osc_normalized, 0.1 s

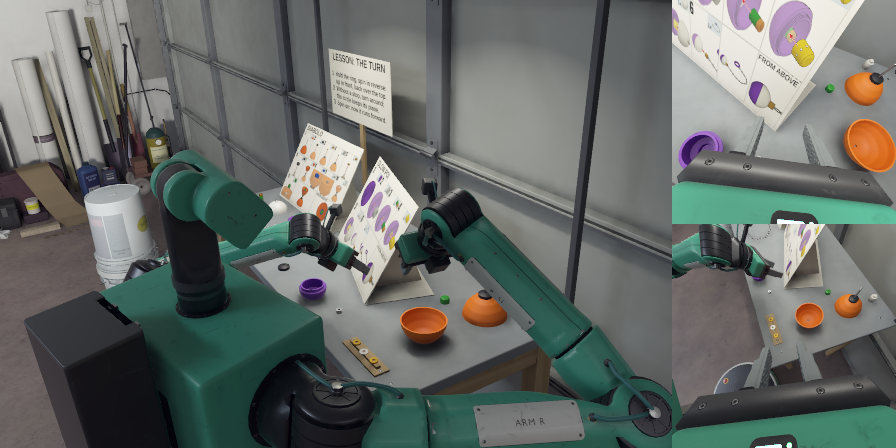R 457 -67 325, 30 59 -75, 90 -43 2, 36. L 615 265 137, 71 -3 -70, -3 -100 1, 56. Base. Camera -292 -696 871, 60 68 -42, 73 -68 -7

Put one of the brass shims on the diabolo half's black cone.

[0.019, 0.085, -0.127, 0.013, -0.002, 0.059, 0.35, -0.011, 0.022, -0.003, 0.006, 0.002, 0.006, -0.01, 0.000, 0.000, 0.000]
